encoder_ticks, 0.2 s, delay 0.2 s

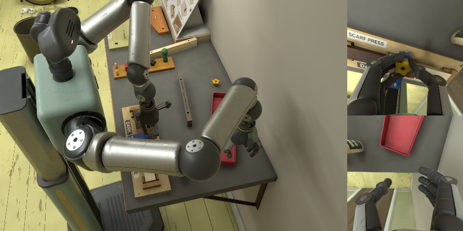R joints 115 41 -112 94 -84 18 140, 561 -271 161, -1 1 -100, 100 -1 -1, 60, tips 0 -39 145, 23 38 147, 0 38 147, -23 38 147. L joints 124 0 -111 131 -52 13 -44, 295 -26 100, 0 0 -100, 11 -99 0, 28, tips 0 19 144, 23 -10 144, 0 -27 147, -23 -6 141. Torso joints 727. Base. Camera 176 -827 1132, 17 63 -76, 95 -31 -5
3353,2519,777,3112,1097,2258,3644,60,0,-39,145,23,38,147,0,38,147,-23,38,147,3464,2045,786,3539,1455,2196,1547,28,0,19,144,23,-10,144,0,-27,147,-23,-6,141,727,0,0,2048

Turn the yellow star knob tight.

3353,2519,777,3112,1097,2258,3643,60,0,-40,145,23,38,147,0,38,147,-23,38,147,3458,2045,791,3534,1443,2200,1611,22,0,18,144,23,-9,143,0,-27,147,-23,-8,142,727,0,0,2048
